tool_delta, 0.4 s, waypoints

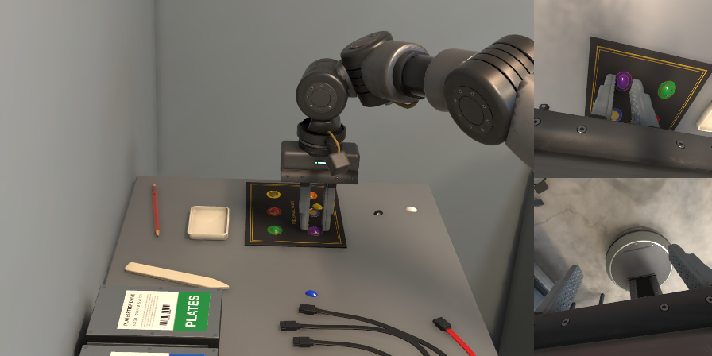R 800 565 1026, 0 100 0, 99 0 -15, 110. L 95 608 1144, 0 100 0, -100 0 0, 21. Camera 629, 2 43 90, 100 -4 0

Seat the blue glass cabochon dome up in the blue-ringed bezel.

R500500500 L540502486500500554500
